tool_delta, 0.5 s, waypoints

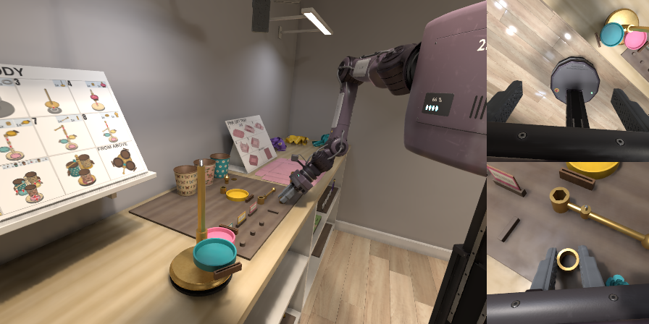R 173 415 899, -67 74 -5, -8 0 100, 25. L 25 -77 287, 0 100 0, -12 0 99, 110. Base. Camera 443, 1 29 96, 100 -4 0

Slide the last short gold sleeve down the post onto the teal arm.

R509500491500500500475 L500500500500500500500 B500500500
